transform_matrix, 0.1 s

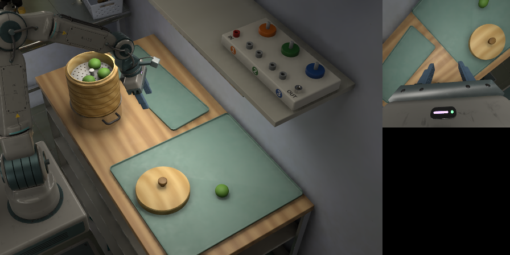R 504 105 224, 26 -18 -95, -60 -80 -1, 60. Base. Camera -54 -1014 1442, 37 56 -74, 85 -53 2
matrix: 0.754 -0.604 0.258 0.504 -0.576 -0.797 -0.184 0.105 0.317 -0.010 -0.948 0.224; gripper: 0.060
base: 0.000 0.000 0.000

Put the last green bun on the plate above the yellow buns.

matrix: 0.767 -0.605 0.216 0.518 -0.584 -0.796 -0.158 0.054 0.267 -0.005 -0.964 0.202
